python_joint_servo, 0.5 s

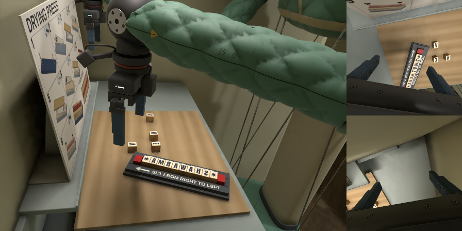R joints 31 -10 -1 85 -9 -116 2, 852 -122 213, 0 0 -100, 0 -100 0, 110. L joints 26 55 -36 107 58 -95 17, 682 420 201, 0 0 -100, -30 -95 0, 110. Torso joints 946. Camera 663 857 487, -13 -85 -51, -99 9 11
right.servo_j([0.546, -0.179, -0.009, 1.482, -0.164, -2.023, 0.028])
right.gripper.move(0.110)
left.servo_j([0.455, 0.954, -0.620, 1.871, 1.016, -1.657, 0.294])
left.gripper.move(0.110)
torso.move(0.946)

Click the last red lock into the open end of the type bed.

finish()
